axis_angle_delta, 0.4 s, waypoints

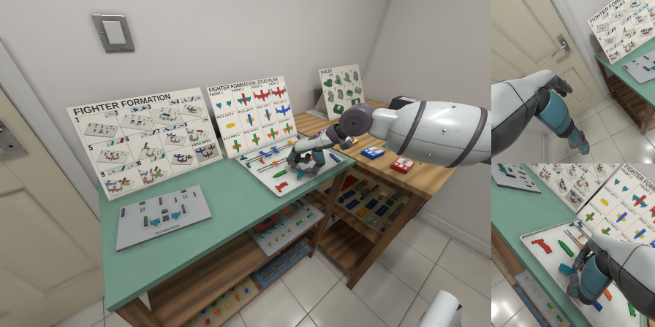R 584 -528 19, -2 -1 -100, 92 38 -2, 1, tips 24 42 133, 27 74 135, 9 54 80. L 541 345 244, 0 0 -100, -100 0 0, 119, tips 22 14 152, 30 -130 154, 6 -130 154. Base. Head -34 36. Camera 250 -49 448, 68 -45 -58, -55 -83 0

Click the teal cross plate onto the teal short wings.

right position: 0.8 6.7 5.0; rotation: -0.91 0.41 0.04 0.5; gripper: 0.0; thumb: 0.1 0.3 -0.1; index: 0.1 -0.4 -0.2; middle: 0.0 0.1 -0.2
left position: 0.1 0.0 0.0
base: 0.0 0.0 0.0
head: 0.1 0.0
